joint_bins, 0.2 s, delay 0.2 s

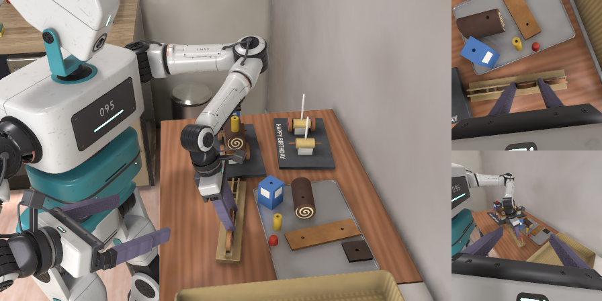R joints 28 50 15 112 -61 92 -35, 400 -222 319, 21 91 -35, 98 -21 4, 128. L joints 98 26 -107 119 -106 83 119, 413 100 45, 27 12 -96, 41 -91 0, 61. Torso joints 373. Base. Camera 846 -671 929, -40 69 -60, 87 49 -2

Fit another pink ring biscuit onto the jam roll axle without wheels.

128 128 128 128 128 128 128 255 128 128 128 129 127 128 128 97 128 128 128 128
